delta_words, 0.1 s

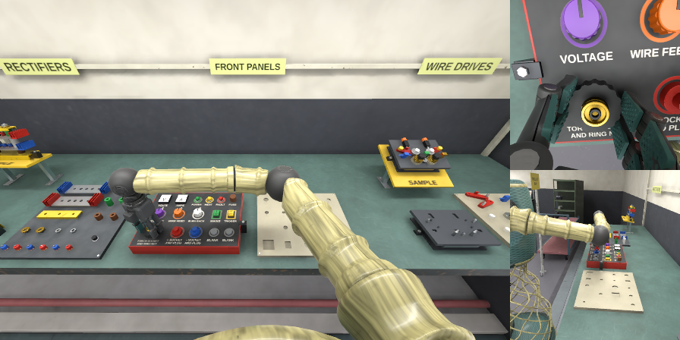R -392 626 452, 0 100 0, 93 0 -36, 53. Base. Head -12 38. Camera 1501, 0 61 79, 100 0 0

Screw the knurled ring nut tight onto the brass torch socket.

R down 1 near 1 cw 26 close 10 B500500500 E500500
